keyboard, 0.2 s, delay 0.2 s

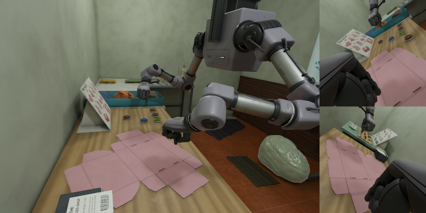R -73 313 1033, -1 97 -23, -6 -23 -97, 0, tips 21 44 80, 20 48 125, 5 44 75, -11 40 66, -27 38 60. L 74 314 553, -12 97 20, 57 23 -79, 0, tips 21 -44 80, 20 -46 124, 5 -44 74, -11 -40 67, -27 -38 60. Base. Camera 1256, 2 31 95, 100 -6 0

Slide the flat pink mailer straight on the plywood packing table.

R> d1 s1 q1 L> e1
